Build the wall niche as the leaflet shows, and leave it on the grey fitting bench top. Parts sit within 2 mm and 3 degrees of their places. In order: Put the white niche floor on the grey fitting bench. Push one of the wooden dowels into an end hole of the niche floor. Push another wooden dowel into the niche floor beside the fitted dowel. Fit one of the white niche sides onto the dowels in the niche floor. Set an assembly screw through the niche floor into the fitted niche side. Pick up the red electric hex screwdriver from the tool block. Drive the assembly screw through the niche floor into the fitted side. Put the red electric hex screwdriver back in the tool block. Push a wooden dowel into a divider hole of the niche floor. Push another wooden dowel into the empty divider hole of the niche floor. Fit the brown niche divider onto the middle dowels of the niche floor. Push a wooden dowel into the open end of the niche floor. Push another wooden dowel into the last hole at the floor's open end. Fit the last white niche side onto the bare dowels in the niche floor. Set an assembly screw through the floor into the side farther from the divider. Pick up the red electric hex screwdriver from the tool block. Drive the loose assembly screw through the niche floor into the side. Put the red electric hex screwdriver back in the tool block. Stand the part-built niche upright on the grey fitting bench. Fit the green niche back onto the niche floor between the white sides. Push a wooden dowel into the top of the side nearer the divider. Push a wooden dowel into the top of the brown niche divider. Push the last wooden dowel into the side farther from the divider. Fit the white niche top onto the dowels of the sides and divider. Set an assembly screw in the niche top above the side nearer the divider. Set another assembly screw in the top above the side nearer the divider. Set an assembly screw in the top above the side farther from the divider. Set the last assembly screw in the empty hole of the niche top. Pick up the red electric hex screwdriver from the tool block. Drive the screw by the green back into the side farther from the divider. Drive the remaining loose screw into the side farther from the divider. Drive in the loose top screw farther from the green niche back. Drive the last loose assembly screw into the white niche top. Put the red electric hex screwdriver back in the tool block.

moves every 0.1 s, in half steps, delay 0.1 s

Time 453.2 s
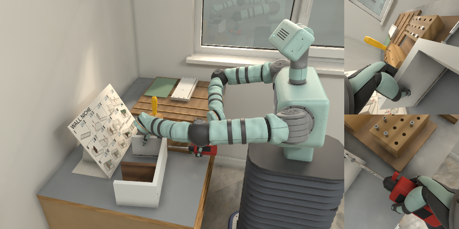C531 R523713507458562434508576565014t512521605i522553601m504543593e556650588 L461702522478597503490501401011t510478604i519454605m505454606e520641452

R489494501
R489492501
R489492501
hold
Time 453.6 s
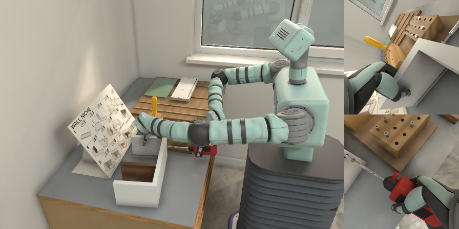C531 R523713507458562434508576565014t512521605i522553601m504543593e556650588 L460702522478597503490501401011t510478604i519454605m505454606e520641452

R489494503
hold
R487492501
hold
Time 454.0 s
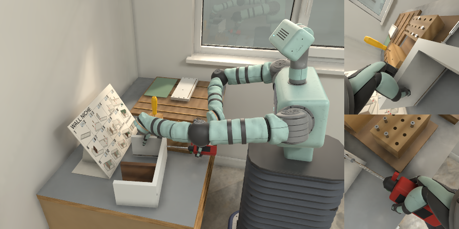C531 R523714508458562434508576565014t511521605i522552601m504543593e556650588 L460702522478597503490501401011t510478604i519454605m505454606e520642452

hold
R489494503
hold
hold
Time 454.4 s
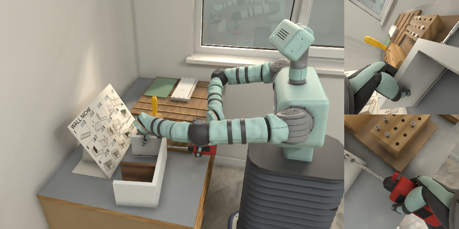C531 R523714508458562434508576565014t511521605i522553601m504543593e556650588 L460702522478597503490501401011t510478604i519454605m505454606e520642452

R489492501
hold
hold
hold
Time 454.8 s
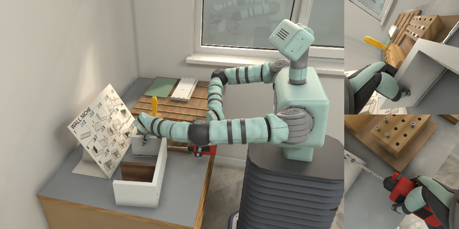C531 R523713508458562434508575565014t511521605i522553601m504543593e556650588 L460702522478597503490501401011t510478604i519454605m505454606e520641452

hold
hold
R489492501
R489492501498496501500
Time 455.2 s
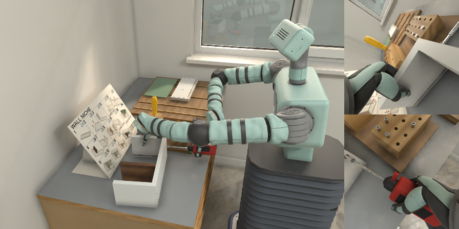C531 R522714508458562434508575565014t511521605i522553601m504543593e556650588 L460702522478597503490501401011t510478604i519454605m505454606e520641452

R487492503
hold
R485492502
R485492500498496501500
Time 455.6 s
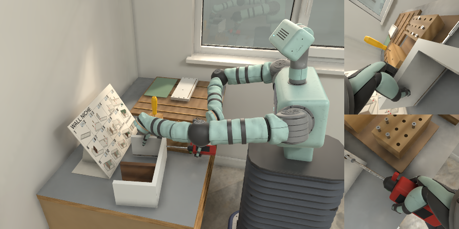C531 R522714508458562434508575565014t511522605i522553601m504543593e556650588 L460702522478597503490501401011t510478604i519454605m505454606e520642453

hold
R487492503
hold
R487492503
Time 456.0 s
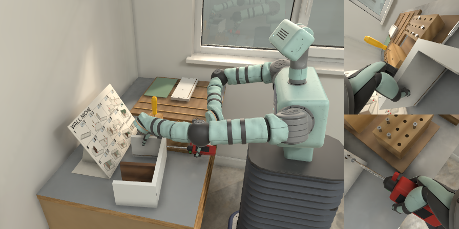C531 R522714508458562434508575565013t511522605i522553601m504543593e556650588 L460702522478597503490501401011t509478604i519454605m505454606e520642452

hold
hold
R487492501
hold
